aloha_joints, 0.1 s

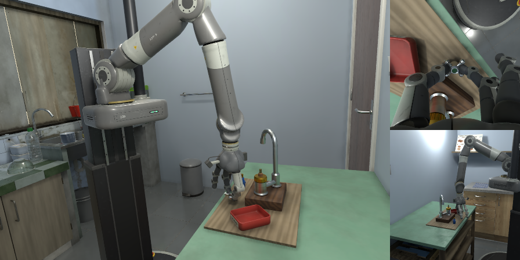R joints -28 55 9 118 -32 12 -101, 395 258 52, -4 2 -100, -94 34 4, 16, tips 0 -22 175, 30 95 176, 0 17 178, -30 100 174. Torso joints 892. Base. Camera 980 -363 473, -77 61 -20, 63 77 -8
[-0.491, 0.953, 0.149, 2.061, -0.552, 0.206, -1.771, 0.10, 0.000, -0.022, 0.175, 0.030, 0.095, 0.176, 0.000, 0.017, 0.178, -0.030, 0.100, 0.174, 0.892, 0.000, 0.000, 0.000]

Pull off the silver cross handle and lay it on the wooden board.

[-0.512, 0.993, 0.127, 2.046, -0.550, 0.170, -1.748, 0.01, 0.000, -0.004, 0.169, 0.030, 0.095, 0.176, 0.000, -0.010, 0.165, -0.030, 0.096, 0.176, 0.892, 0.000, 0.000, 0.000]
